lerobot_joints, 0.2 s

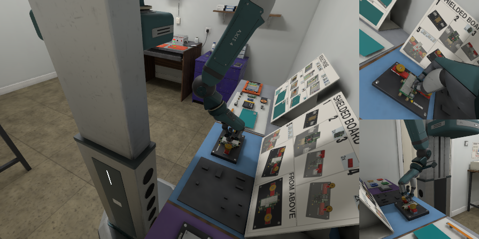R joints 81 76 126 -61 12, 138 -350 49, 13 -2 -99, -2 -100 1, 0, tips 15 41 124, 17 52 126, 7 44 65. Torso joints 908. Base. Camera -397 -388 483, 73 35 -58, 46 -89 4
{"j1.pos": 81.0, "j2.pos": 76.5, "j3.pos": 126.3, "j4.pos": -61.3, "j5.pos": 12.3, "grip.pos": 0, "thumb_x.pos": 14.8, "thumb_y.pos": 41.3, "thumb_z.pos": 124.0, "index_x.pos": 16.5, "index_y.pos": 52.1, "index_z.pos": 125.5, "middle_x.pos": 6.7, "middle_y.pos": 44.0, "middle_z.pos": 64.9, "t1.pos": 908.5, "forward.pos": 0.0, "left.pos": 0.0, "turn_left.pos": 0.0}

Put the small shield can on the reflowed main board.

{"j1.pos": 81.2, "j2.pos": 77.0, "j3.pos": 125.9, "j4.pos": -61.3, "j5.pos": 12.2, "grip.pos": 0, "thumb_x.pos": 15.3, "thumb_y.pos": 48.3, "thumb_z.pos": 121.8, "index_x.pos": 17.5, "index_y.pos": 45.0, "index_z.pos": 123.1, "middle_x.pos": 6.6, "middle_y.pos": 44.0, "middle_z.pos": 64.8, "t1.pos": 908.5, "forward.pos": 0.0, "left.pos": 0.0, "turn_left.pos": 0.0}
